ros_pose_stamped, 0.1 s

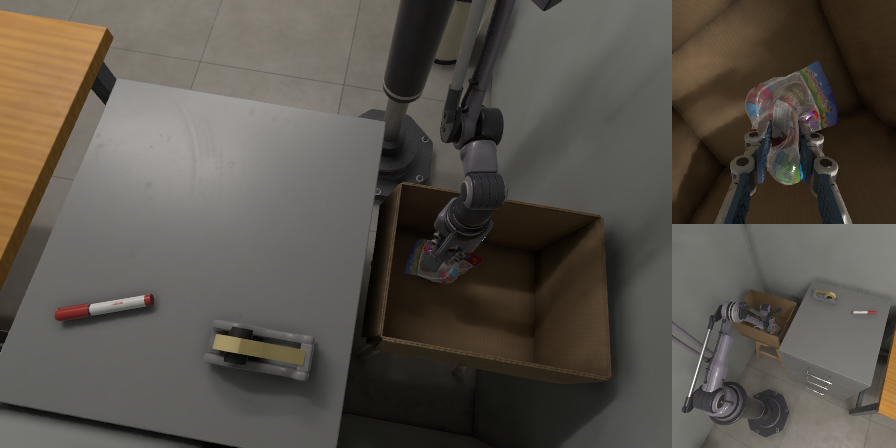R 290 445 619, -1 11 -99, 23 -97 -10, 25. Camera 598 475 1357, -21 -25 -95, -82 58 3
pose: {position: {x: 0.2904, y: 0.4454, z: 0.6185}, orientation: {x: -0.992, y: -0.116, z: -0.001, w: 0.053}}
gripper: {position: 0.0255}

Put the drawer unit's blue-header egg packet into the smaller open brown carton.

pose: {position: {x: 0.2916, y: 0.4366, z: 0.5875}, orientation: {x: -0.992, y: -0.116, z: -0.001, w: 0.051}}
gripper: {position: 0.0247}
